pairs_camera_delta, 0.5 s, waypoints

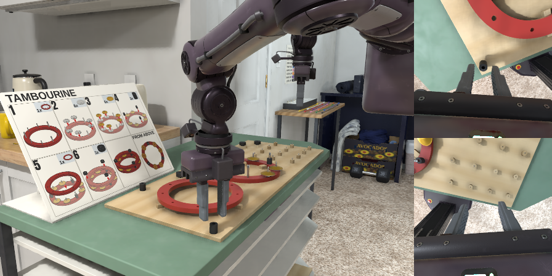R 315 -122 1188, 0 98 22, 22 -21 95, 51. L 11 140 668, 0 97 22, 88 -10 46, 29. Base. Camera 334, 0 -98 -22

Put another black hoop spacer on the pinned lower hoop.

R: position x=+0 y=+0 z=+0 | L: position x=+1 y=+27 z=+4 rotation rx=+0.0 ry=+0.0 rz=+0.1 | base forward=+0 left=+0 turn_left=+0.0
